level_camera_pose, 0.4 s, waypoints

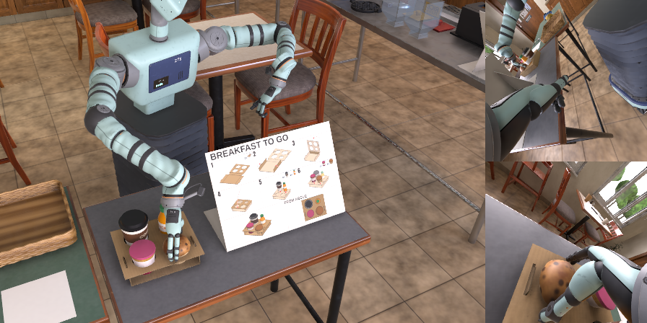R -181 1016 958, 0 100 0, -5 0 -100, 81, tips 13 -14 101, 17 89 104, 4 91 104. L 101 970 1607, 7 99 8, 63 -10 77, 0, tips 54 -81 67, 19 -56 81, 4 -58 86. Base. Camera 1853, 0 60 80, 100 -1 0
R455754490500600500495500400081t500500500i500500500m500500500 L525742652507599508563490577000t500500500i500500500m500500500 B500500500

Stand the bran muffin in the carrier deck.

R455752490500600500496500400081i500504498m500501499 L525742652507599509564489576000t500500501i501501500
